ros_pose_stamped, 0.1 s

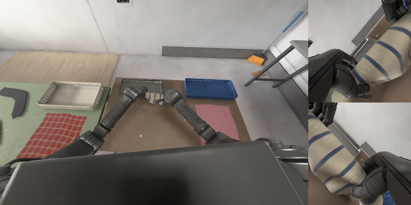R 495 -113 88, 8 0 -100, 100 -4 8, 21, tips 13 22 104, 17 57 105, 3 53 105, -10 50 102, -23 52 92. L 524 27 88, 8 -3 -100, -92 37 -8, 19, tips 13 -22 104, 17 -56 105, 3 -52 105, -11 -49 102, -23 -51 92. Base. Head -5 60. Camera 120 -6 691, 49 -4 -87, -8 -100 0
right_pose: {position: {x: 0.4947, y: -0.1132, z: 0.0883}, orientation: {x: 0.720, y: 0.693, z: 0.027, w: 0.028}}
right_gripper: {position: 0.0206}
right_thumb: {thumb_x: 0.0128, thumb_y: 0.0221, thumb_z: 0.1038}
right_index: {index_x: 0.0175, index_y: 0.0572, index_z: 0.1046}
right_middle: {middle_x: 0.0032, middle_y: 0.0532, middle_z: 0.1051}
right_ring: {ring_x: -0.0104, ring_y: 0.0502, ring_z: 0.1023}
right_little: {little_x: -0.0235, little_y: 0.0519, little_z: 0.0917}
left_pose: {position: {x: 0.5243, y: 0.0269, z: 0.0884}, orientation: {x: -0.559, y: 0.828, z: -0.032, w: 0.024}}
left_gripper: {position: 0.0195}
left_thumb: {thumb_x: 0.0131, thumb_y: -0.0219, thumb_z: 0.1040}
left_index: {index_x: 0.0175, index_y: -0.0560, index_z: 0.1048}
left_middle: {middle_x: 0.0031, middle_y: -0.0520, middle_z: 0.1050}
left_ring: {ring_x: -0.0108, ring_y: -0.0494, ring_z: 0.1017}
left_little: {little_x: -0.0232, little_y: -0.0508, little_z: 0.0917}
base: {forward: 0.0000, left: 0.0000, turn_left: 0.000}
head: {pan: -0.083, tilt: 1.050}

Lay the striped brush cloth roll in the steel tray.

right_pose: {position: {x: 0.5521, y: -0.0826, z: 0.0885}, orientation: {x: 0.710, y: 0.702, z: 0.045, w: 0.041}}
right_gripper: {position: 0.0195}
right_thumb: {thumb_x: 0.0126, thumb_y: 0.0227, thumb_z: 0.1042}
right_index: {index_x: 0.0175, index_y: 0.0570, index_z: 0.1051}
right_middle: {middle_x: 0.0033, middle_y: 0.0520, middle_z: 0.1046}
right_ring: {ring_x: -0.0104, ring_y: 0.0500, ring_z: 0.1023}
right_little: {little_x: -0.0234, little_y: 0.0517, little_z: 0.0918}
left_pose: {position: {x: 0.5781, y: 0.0592, z: 0.0885}, orientation: {x: -0.569, y: 0.821, z: -0.046, w: 0.034}}
left_gripper: {position: 0.0184}
left_thumb: {thumb_x: 0.0123, thumb_y: -0.0228, thumb_z: 0.1039}
left_index: {index_x: 0.0175, index_y: -0.0563, index_z: 0.1048}
left_middle: {middle_x: 0.0031, middle_y: -0.0507, middle_z: 0.1047}
left_ring: {ring_x: -0.0108, ring_y: -0.0498, ring_z: 0.1016}
left_little: {little_x: -0.0232, little_y: -0.0514, little_z: 0.0917}
base: {forward: -0.0002, left: -0.0001, turn_left: 0.000}
